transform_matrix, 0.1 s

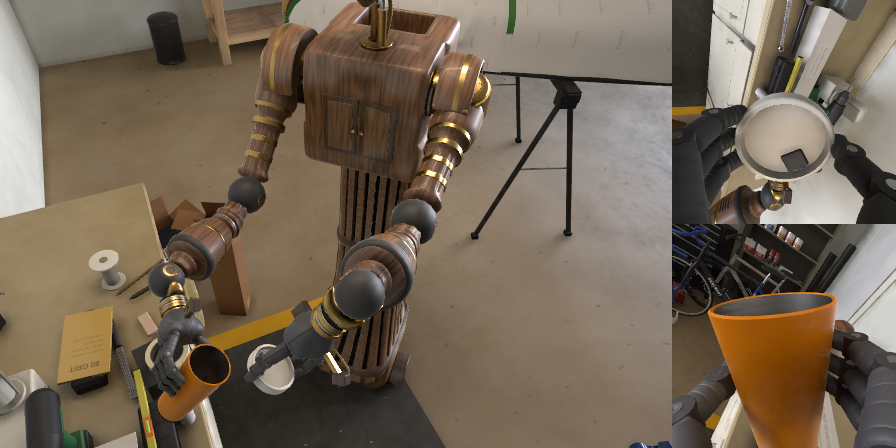R 790 -90 273, 69 70 -18, 66 -51 55, 69, tips 0 -47 144, 23 41 146, 0 40 146, -23 38 147. L 759 73 375, 29 -54 -79, 76 -38 53, 79, tips 0 49 145, 23 -40 146, 0 -47 146, -23 -42 147. Camera 1135 326 1165, -66 -25 -70, -36 93 1
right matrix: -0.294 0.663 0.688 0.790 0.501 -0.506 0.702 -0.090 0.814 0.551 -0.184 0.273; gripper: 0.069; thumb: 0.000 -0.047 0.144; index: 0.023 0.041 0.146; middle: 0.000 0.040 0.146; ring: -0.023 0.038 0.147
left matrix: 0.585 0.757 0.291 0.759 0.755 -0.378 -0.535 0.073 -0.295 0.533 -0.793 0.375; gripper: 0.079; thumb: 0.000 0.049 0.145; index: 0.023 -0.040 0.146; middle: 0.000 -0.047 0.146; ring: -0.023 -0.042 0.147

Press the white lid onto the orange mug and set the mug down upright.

right matrix: -0.281 0.727 0.627 0.797 0.528 -0.428 0.733 -0.036 0.801 0.537 -0.264 0.267; gripper: 0.054; thumb: 0.000 0.004 0.128; index: 0.023 0.014 0.141; middle: 0.000 0.010 0.139; ring: -0.023 0.009 0.140
left matrix: 0.586 0.755 0.294 0.759 0.755 -0.377 -0.536 0.073 -0.294 0.536 -0.791 0.377; gripper: 0.064; thumb: 0.000 -0.003 0.129; index: 0.023 -0.011 0.139; middle: 0.000 -0.017 0.143; ring: -0.023 -0.012 0.140
